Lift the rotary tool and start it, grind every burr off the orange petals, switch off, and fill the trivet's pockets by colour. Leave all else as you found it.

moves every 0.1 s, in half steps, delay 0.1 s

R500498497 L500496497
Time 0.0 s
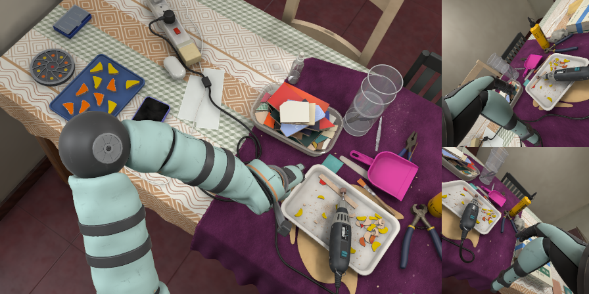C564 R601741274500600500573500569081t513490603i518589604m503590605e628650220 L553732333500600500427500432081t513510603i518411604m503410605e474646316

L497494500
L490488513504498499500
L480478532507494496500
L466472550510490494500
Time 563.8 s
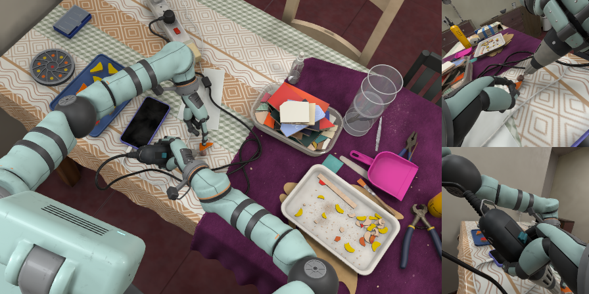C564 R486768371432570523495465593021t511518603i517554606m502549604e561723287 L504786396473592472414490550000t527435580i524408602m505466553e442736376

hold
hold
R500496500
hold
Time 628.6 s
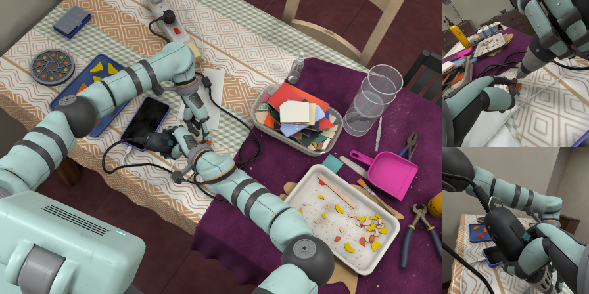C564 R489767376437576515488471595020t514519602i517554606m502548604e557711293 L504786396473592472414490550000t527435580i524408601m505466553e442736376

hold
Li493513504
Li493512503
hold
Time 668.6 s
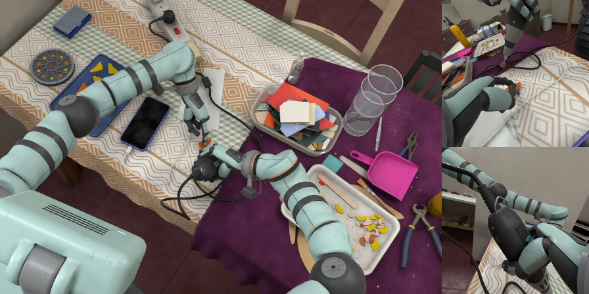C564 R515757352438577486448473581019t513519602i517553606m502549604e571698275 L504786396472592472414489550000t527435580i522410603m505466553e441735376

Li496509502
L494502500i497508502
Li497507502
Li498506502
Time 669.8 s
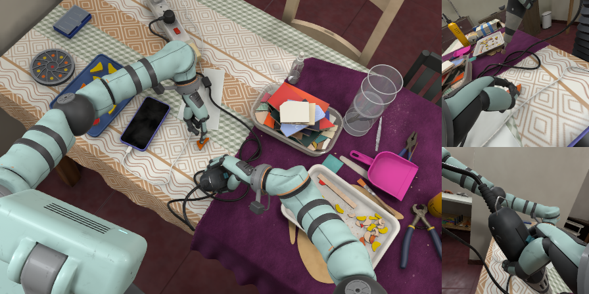C564 R517755348438577487450473583019t513519602i517553606m502549604e573697272 L504785396471592473414487550000t527435580i522414604m505466553e441735377

R527470451499514498500 L499482496505488503500i502497499
R535462436499516496500 L504474492508474501500i501496499
R527466445500514497500 L505480488511458501500i501496499
R514478467 L504490489514448501500
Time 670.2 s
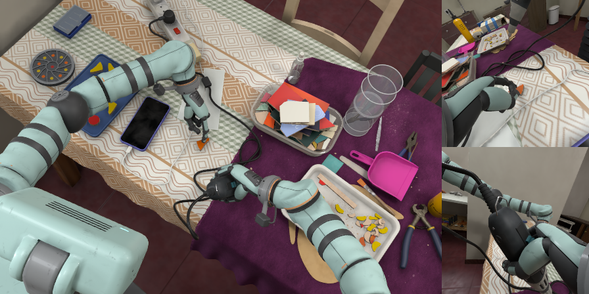C564 R522751341438578492457474587019t512519602i517553606m502549604e577691262 L504783396472592474410484540000t527435580i524411603m505466553e435735378

R505490488499502498500 L505496490514444501500
L508498491514442501500
R500496500 L508496491516444500500
R500494497500500500500 L507494489516444500500
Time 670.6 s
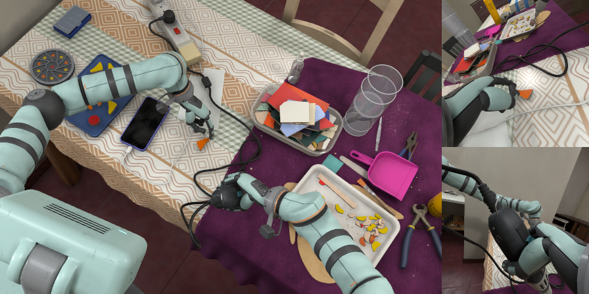C564 R524749337438578494460475588019t513519602i517553606m502549604e578689256 L506782394483595475402481493000t527435580i524408602m505466553e421736381

R500494497 L508494488514442501500
L508494488514442501500
L509496489514444501500
L509496489514444501500
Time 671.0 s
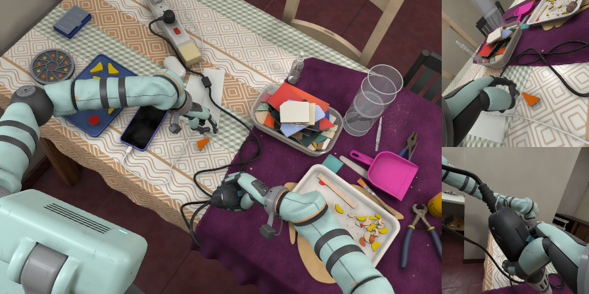C564 R524749337438578494460475588019t513519602i517553606m502549604e578689256 L508781392491598480412483456000t527435580i525408602m505466553e418735381

L509494489514442501500
L508494488516442500500
L510496487517444501500
L511494488515444503500
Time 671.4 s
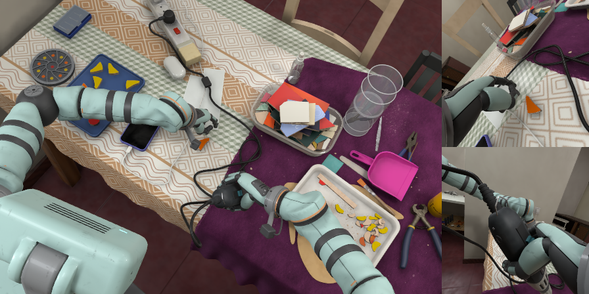C564 R524749337438578494460475588019t513519602i517553606m502549604e578689256 L511781390497599488439489421000t527435580i525408602m505466553e422735381

L510494487514442501500
L508494488514446501500
L506496492511458501500
L505496493508474501500
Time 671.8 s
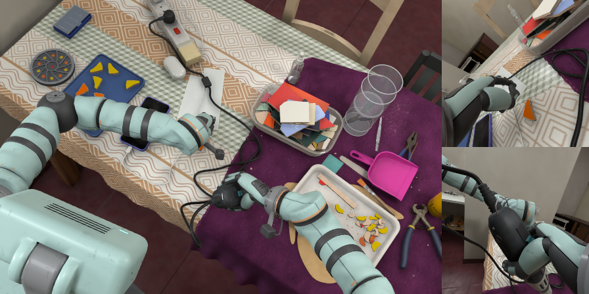C564 R524749337438578494460475588019t513519602i517553606m502549604e578689256 L513780389499600499477498403000t527435580i525408602m505466553e433737378

L500498494503488500500
hold
hold
hold
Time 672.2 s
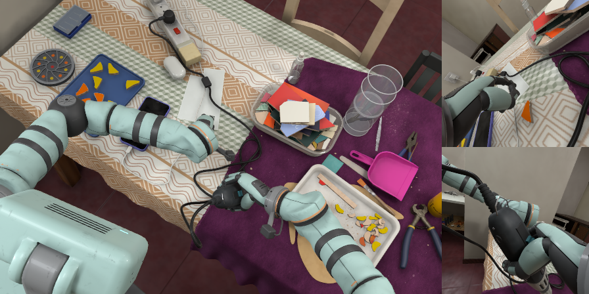C564 R524749337437578494460475588019t513519602i517553606m502549604e578689256 L514780388499600502489502401000t527435580i525408602m505466553e438737377

hold
L505496506
L513496518
L524496532
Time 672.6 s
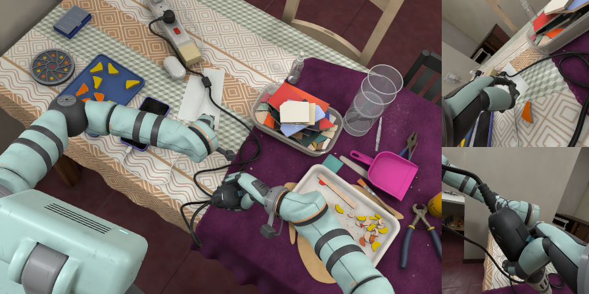C564 R524749337437578494460475588019t513519602i517553606m502549604e578689256 L515780389499600502489501401000t527435580i525408602m505466553e438737377

L531496539
L526496533
L517496523
L508496509
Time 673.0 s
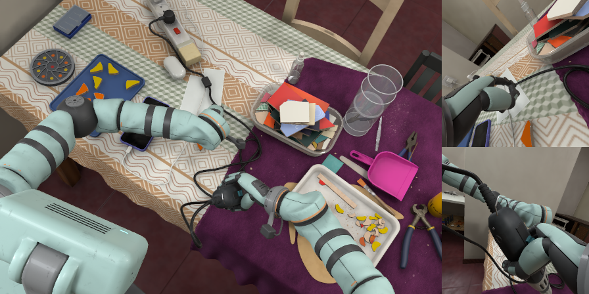C564 R524749337437578494460475588019t513519602i517553606m502549604e578689256 L521780396498600501489501401000t527435580i525408602m505466553e443736376

hold
hold
hold
hold
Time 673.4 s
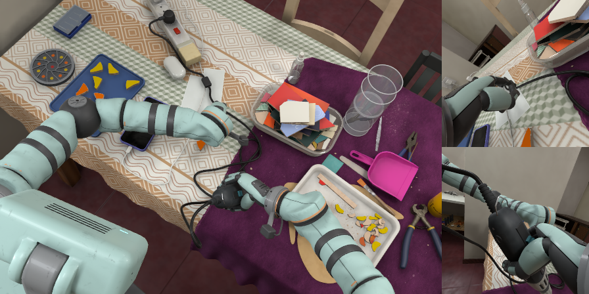C564 R524749337437578494460475588019t513519602i517553606m502549604e578689256 L522780398499600502489501401000t527435580i525408602m505466553e444735375

hold
hold
hold
hold
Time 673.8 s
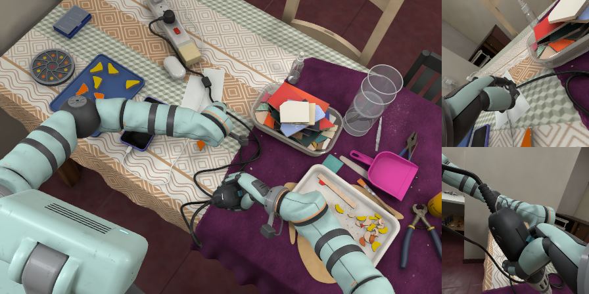C564 R524749337437578494460475588019t513519602i517553606m502549604e578689256 L522780398499600502489501401000t527435580i525408602m505466553e444735375

hold
hold
hold
hold
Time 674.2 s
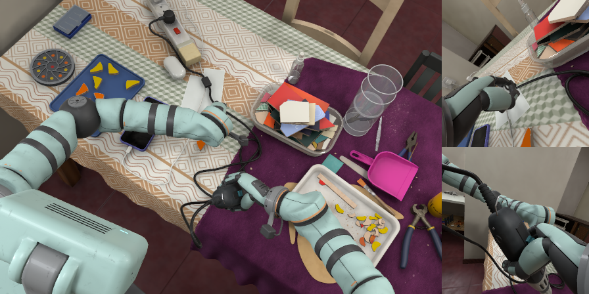C564 R524749337437578494460475588019t513519602i517553606m502549604e578689256 L522780398499600502489501401000t527435580i525408602m505466553e444735375

hold
hold
hold
hold
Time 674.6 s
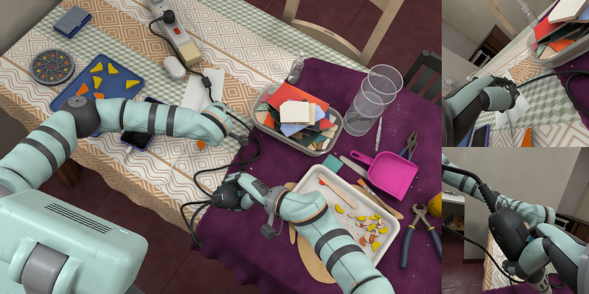C564 R524749337437578494460475588019t513519602i517553606m502549604e578689256 L522780398499600502489501401000t527435580i525408602m505466553e444735375

hold
hold
hold
hold
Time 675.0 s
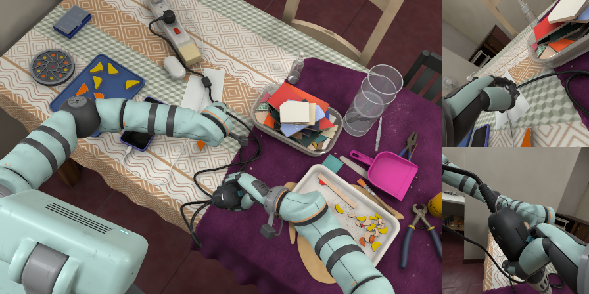C564 R524749337437578494460475588019t513519602i517553606m502549604e578689256 L522780398499600502489501401000t527435580i525408602m505466553e444735375

hold
hold
hold
hold
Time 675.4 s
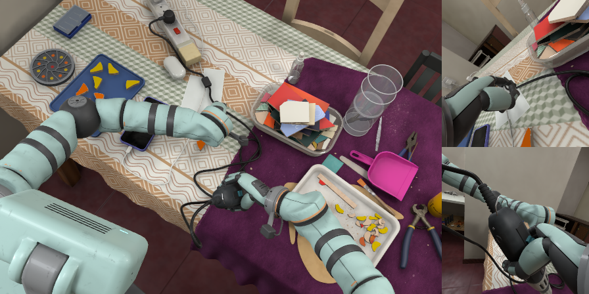C564 R524749337437578494460475588019t513519602i517553606m502549604e578689256 L522780398499600502489501401000t527435580i525408602m505466553e444735375

hold
hold
hold
Lt500503504i498500500
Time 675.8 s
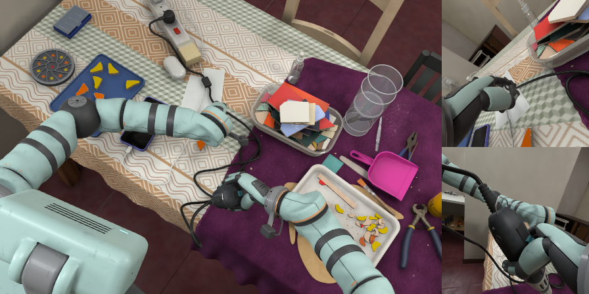C564 R524749337437578494460475588019t513519602i517553606m502549604e578689256 L522780398499600502489501401000t527435580i525408602m505466553e444735375

Lt499518517i495501501m500500502
Lt493546526i492502501m500499505
Lt490560521i492503501m500498507
Lt487557508i493502501
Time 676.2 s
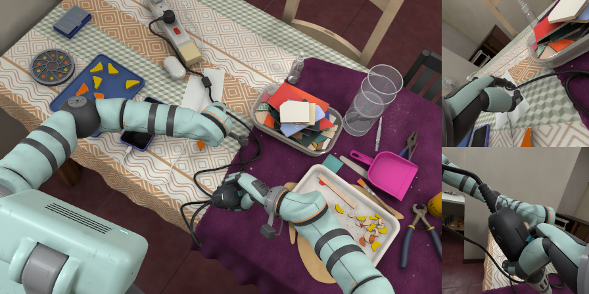C564 R524749337437578494460475588019t513519602i517553606m502549604e578689256 L522780398499600502489501401002t526452596i520409603m505466556e444735375

Lt490538498m500498504
hold
Lt498508498
hold
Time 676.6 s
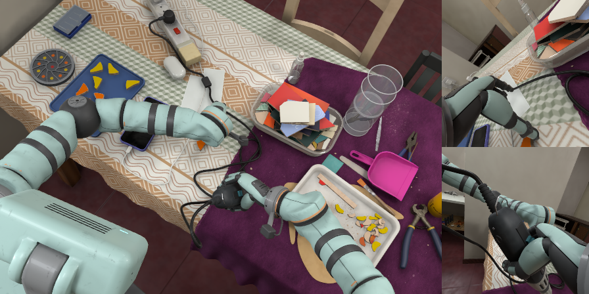C564 R524749337437578494460475588019t513519602i517553606m502549604e578689256 L522780398499600502489501401058t513508604i513410604m505464561e444735375

L494492500500504500500
L490486503500512500500
L482474507500526500500
L475462511500540500500
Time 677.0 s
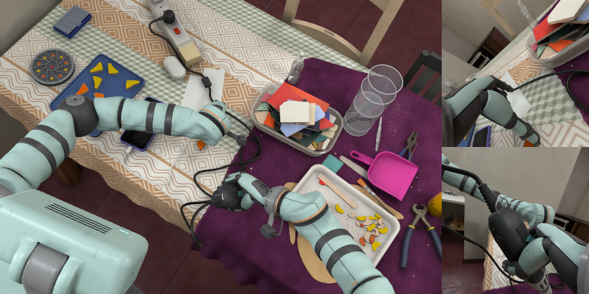C564 R524749337437578494460475588019t513519602i517553606m502549604e578689256 L521779398499600502485501401061t513511603i513411604m505463562e442735376

L470456515498550501500
L467454517498552501500
L467452517498554501500
L468452514498554501500
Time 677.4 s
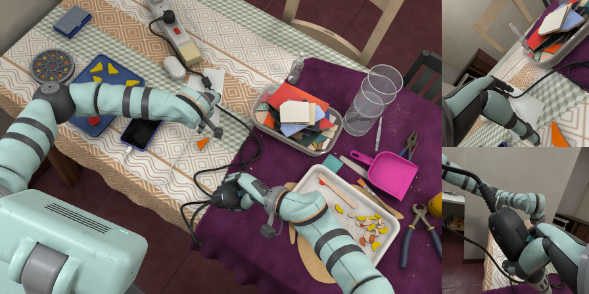C564 R524749337437578494460475588019t513519602i517553606m502549604e578689256 L516771401499600502452501412061t513511603i513411604m505463562e429730382

L470452515498552501500
L470454515500550500500
L476464512500540500500
L482474507500526500500
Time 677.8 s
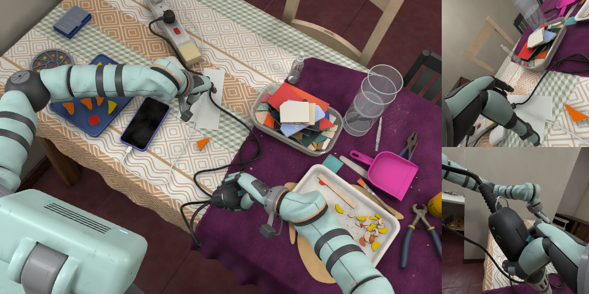C564 R524749337437578494460475588019t513519602i517553606m502549604e578689256 L509761405499600502422500438061t513511603i513411604m505463562e417724384

L491486502500514500500
L497492500
hold
hold
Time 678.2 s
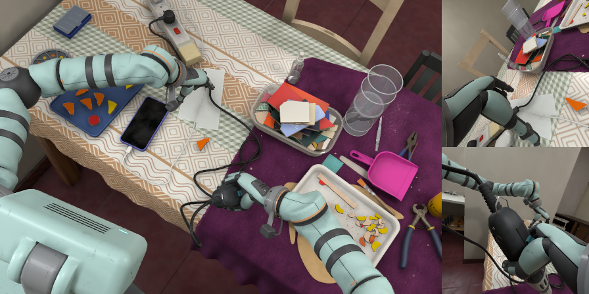C564 R524749337437578494460475588019t513519602i517553606m502549604e578689256 L507758407499600502414500449061t513511603i513411604m505463562e414723384

R499494498502500499500 L498498494500502500500t500498501i500501500
R501492502505500496500 L501498483500506497500t500494501i500506501
R508492506510502494500 L504498468501512492500t500494501i500509501
R516490515519504492500 L509498443503520485500t500494500i500508501
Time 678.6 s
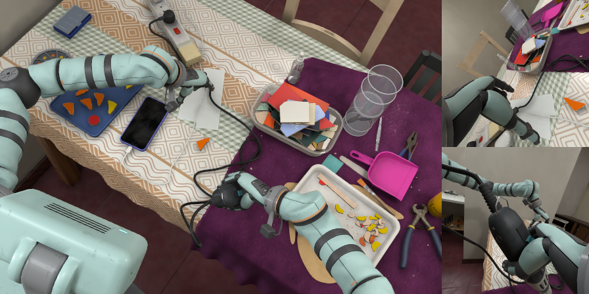C564 R524749338439579496460473588019t513519602i517553606m502549604e578689256 L508758404501600502413502451055t513506604i513415605m505463562e413724384

R520488520527506488500 L515498422503530479500t500495500
R524488525530508485500 L517494412504536473500t500492501i500509501
R526488525531508484500 L516488410504536473500t500498500i500501500
R525488526531506484500 L515472419504536473500
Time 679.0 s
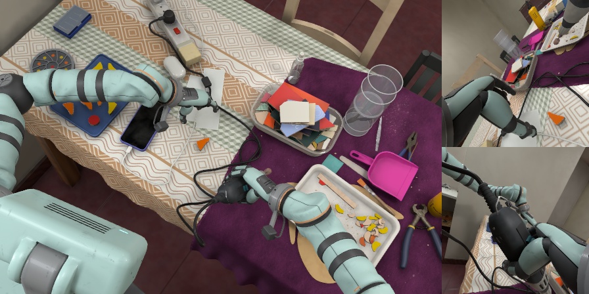C564 R530748343446583515461460583019t513519602i517553606m502549604e580694253 L511758388518598503406518473042t513499605i513425606m505463562e407730382

R525488526532506486500 L514458427505538472500
R525490526532508486500 L512448434504538471500
R524490525531508484500 L511444436502538472500
R522490526531506484500 L511442438504538473500
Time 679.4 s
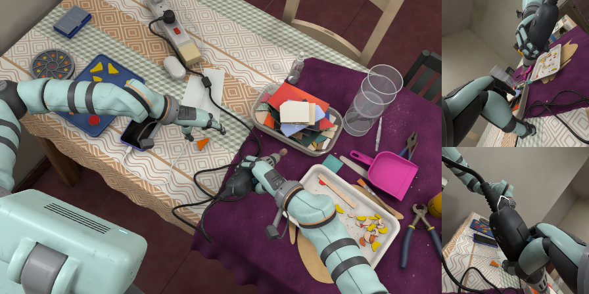C564 R535746350456583534460447575020t513519602i517553606m502549604e581699251 L515750374536593500407536497045t513500604i513422605m505463562e405732382

R521490524530506485500 L511442438504538473500
R516492515522506489500 L512442437504538473500
R509492508515504493500 L514442439505538472500
R504494502 L512444440504536473500
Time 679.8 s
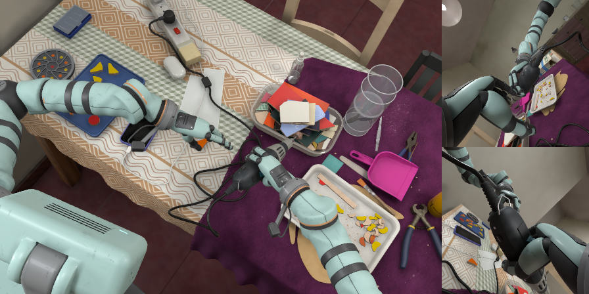C564 R540745355466578553457437565020t513519602i517553606m502549604e582708249 L518738361552585490419553524045t513500604i513422605m505463562e407732382

L510450444502534475500
L508460459502526480500
L504474473502516487500
L500486484502508493500
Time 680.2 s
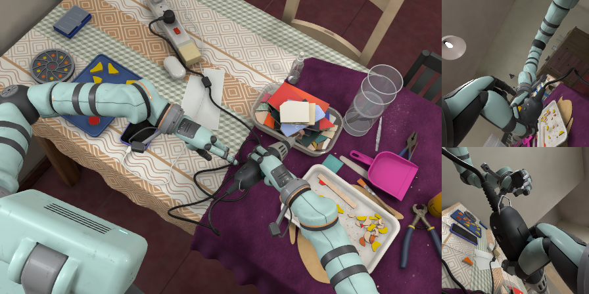C564 R541745356467577555457436563020t514519602i517553606m502549604e582710249 L521727349563575478437565543045t513500604i513422605m505463562e413735381

hold
hold
hold
hold
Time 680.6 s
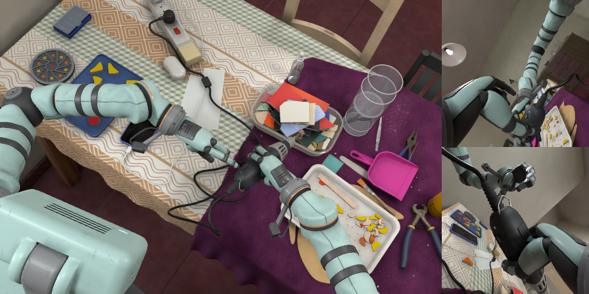C564 R541745356467577555457436563020t514519602i517553606m502549604e582710249 L521726347564573476441567545045t513500604i513422605m505463562e414736381

hold
R496492498
hold
hold
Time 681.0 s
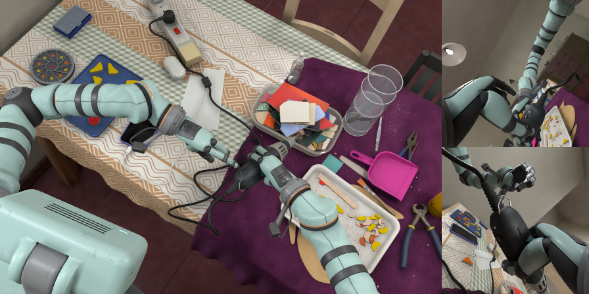C564 R541745356467577555457436563020t514519602i517553606m502549604e582710249 L521726347564573476441567545045t513500604i513422605m505463562e414736381

hold
hold
L510504499498500501500
L523512499494500502500
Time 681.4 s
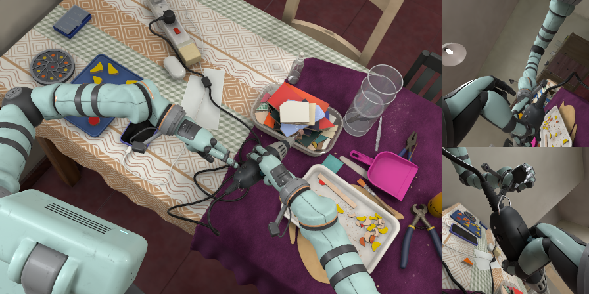C564 R541745356467577555457436563020t514519602i517553606m502549604e582710249 L521726347564573476441567545045t513500604i513422605m505463562e414736381

L531522500493502504500
L534526497494502502500
L529522494
L519518492
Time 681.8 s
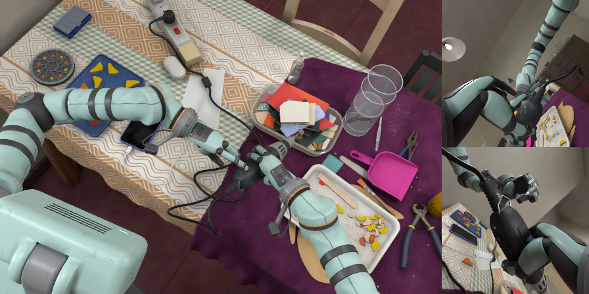C564 R541745356467577555457436564020t514519602i517553606m502549604e582709249 L528731348562573472440568543045t513500604i513422605m505463562e420740379

L515516490
L513516491
L510512494
L506506495
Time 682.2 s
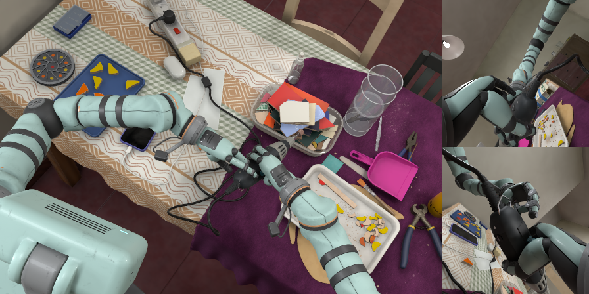C564 R541745356467577555457436563020t514519602i517553606m502549604e582709249 L532736346562573472440568543045t513500604i513422605m505463562e424743377

L502502496
hold
hold
hold
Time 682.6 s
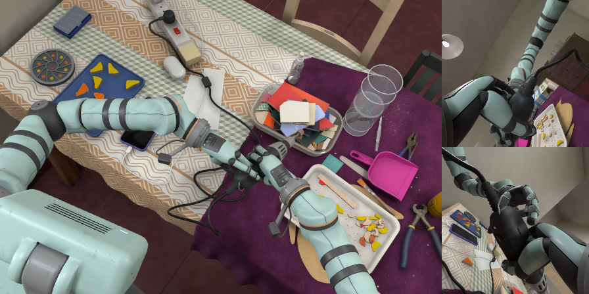C564 R541745356467577555457436563020t514519602i517553606m502549604e582709249 L533737346562573472440568543045t513500604i513422605m505463562e425744377

Lt500494500i500506500
Lt500489500i500512500
Lt500488500i500513500
Lt500490500i500507500
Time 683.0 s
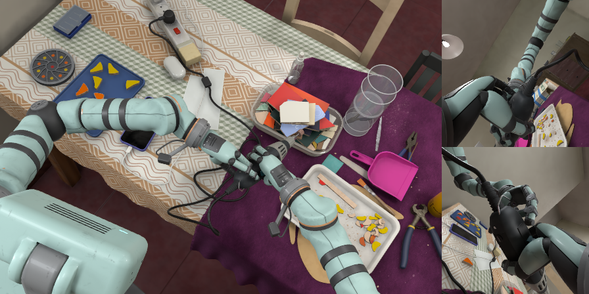C564 R541745356467577555457436563020t514519602i517553606m502549604e582710249 L533737346562573472440568543033t513493604i513430605m505463562e425744377

Lt500502500i500501500
Lt500497500i500507499
Lt501486498i502518497m500500498
Lt502473494i503529492m500500497
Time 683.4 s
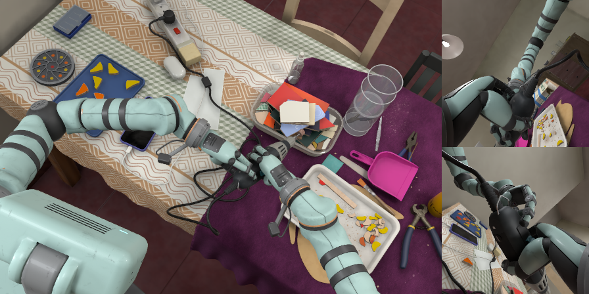C564 R541745356467577555457436563020t514519602i517553606m502549604e582710249 L533737346562573472440568543026t513488605i513435605m505463562e425744377

Lt502477494i503524493
Lt502475493i503526492m501500497
Lt501479495i502523494
Lt501483496i501520495m500500497
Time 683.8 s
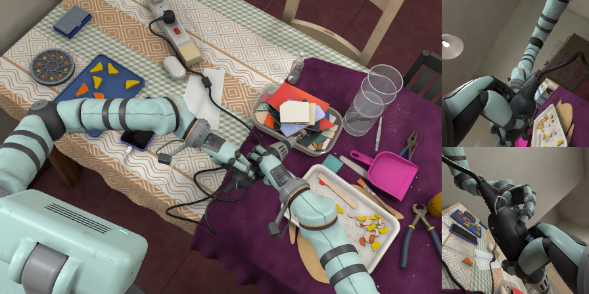C564 R541745356467577555457436564020t514519602i517553606m502549604e582709249 L533737346562573472440568543021t513484604i514438605m505463558e425744377

Lt501488498i501516497
Lt500492499i501512498m500500497
Lt500495499i501510498
Lt500496499i501508499
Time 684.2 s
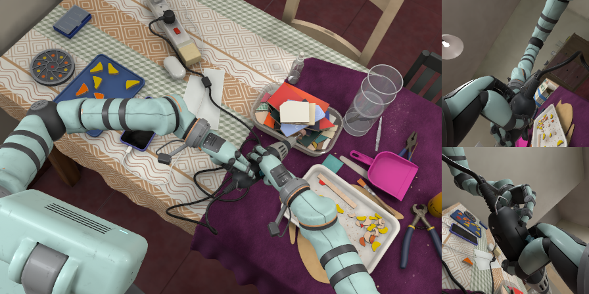C564 R541745356467577555457436564020t514519602i517553606m502549604e582710249 L533737345562573472440568543022t513485604i513437605m505463555e425744377

Lt500498499i501506499m500499500
Lt500496500i500507499m500500501
Lt501492499i501510498
Lt501488498i501514497m500500499
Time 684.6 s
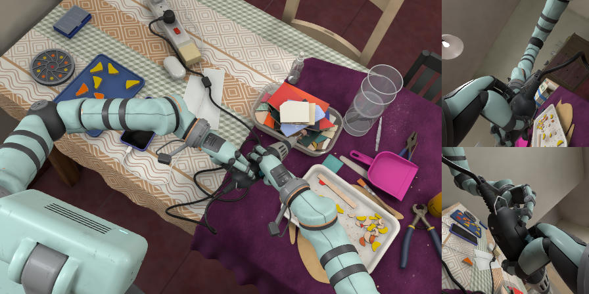C564 R541745356467577555457436564020t514519602i517553606m502549604e582710249 L533737346562573472440568543024t513486604i513437605m505463555e425744377

hold
hold
Lt500490499i501512498m500499499
Lt500491499
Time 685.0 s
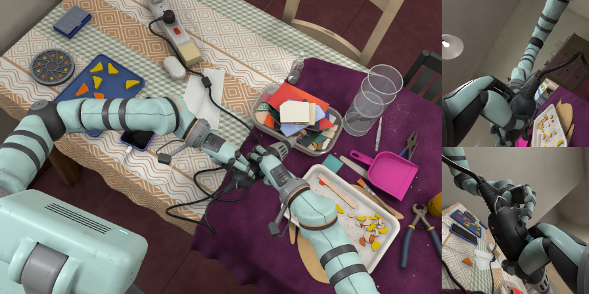C564 R541745356467577555457436564020t514519602i517553606m502549604e582710249 L533737345562573472440568543023t513485604i513437605m505463554e425744377

Lt500492499i501511498
hold
Lt501493499i501510498
hold
